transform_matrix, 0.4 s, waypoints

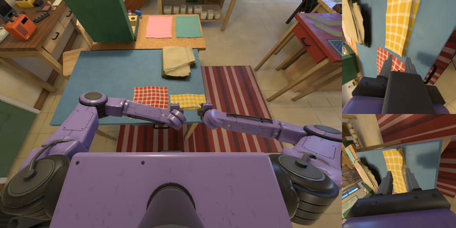R 435 -194 846, 66 1 -75, -75 -1 -66, 36. L 431 -21 846, 66 1 -75, -75 -1 -66, 36. Base. Head 0 66. Camera 109 -1 1485, 41 0 -91, 0 -100 0
right matrix: 0.016 -0.749 0.662 0.435 -1.000 -0.010 0.012 -0.194 -0.003 -0.662 -0.749 0.846; gripper: 0.036
left matrix: 0.011 -0.753 0.658 0.431 -1.000 -0.007 0.008 -0.021 -0.002 -0.658 -0.753 0.846; gripper: 0.036
base: 0.000 0.000 0.000
head: -0.001 1.153

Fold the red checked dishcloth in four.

right matrix: 0.015 -0.891 0.455 0.444 -1.000 -0.012 0.009 -0.142 -0.003 -0.455 -0.891 0.876; gripper: 0.040
left matrix: 0.008 -0.891 0.454 0.441 -1.000 -0.006 0.005 0.030 -0.002 -0.454 -0.891 0.877; gripper: 0.041
